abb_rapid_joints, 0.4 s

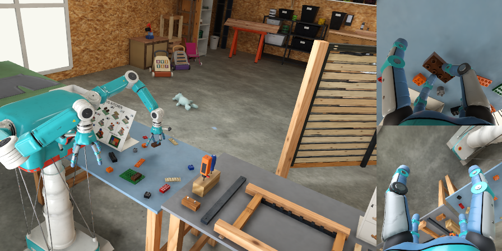R joints 96 45 -52 87 102 -115 -23, 458 -155 422, 0 0 -100, 0 100 0, 126, tips 0 -73 123, 72 0 123, 0 72 123, -72 0 123. L joints 61 105 -98 101 -78 49 -10, 307 595 89, 1 -1 -100, 97 -23 1, 18, tips 0 16 123, 76 0 121, 0 -16 123, -84 0 118. Torso joints 432. Base. Camera 1265 -874 1129, -39 80 -45, 87 48 10
T_ROB_R: MoveAbsJ [96.4,45.1,-51.5,87.2,101.9,-115.3,-22.9], vmax, fine, tool0;
T_ROB_R: g_MoveTo 126.1;
T_ROB_R: Set_thumb [0.0,-72.6,123.2];
T_ROB_R: Set_index [72.4,0.0,123.3];
T_ROB_R: Set_middle [0.0,72.4,123.3];
T_ROB_R: Set_ring [-72.4,0.0,123.3];
T_ROB_L: MoveAbsJ [61.1,104.6,-98.3,101.2,-78.3,48.6,-9.7], vmax, fine, tool0;
T_ROB_L: g_MoveTo 18.3;
T_ROB_L: Set_thumb [0.0,16.1,122.8];
T_ROB_L: Set_index [75.6,0.0,121.4];
T_ROB_L: Set_middle [0.0,-15.6,123.0];
T_ROB_L: Set_ring [-84.1,0.0,118.2];
Set_torso [432.2];
Set_base [0.0,0.0,0.0];

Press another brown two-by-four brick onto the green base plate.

T_ROB_L: MoveAbsJ [63.2,102.4,-94.6,117.5,-91.3,52.7,17.7], vmax, fine, tool0;
T_ROB_L: g_MoveTo 3.3;
T_ROB_L: Set_thumb [0.0,7.1,118.2];
T_ROB_L: Set_index [75.7,0.0,121.3];
T_ROB_L: Set_middle [0.0,-1.7,116.0];
T_ROB_L: Set_ring [-84.9,0.0,117.9];
Set_base [-0.1,0.0,0.0];
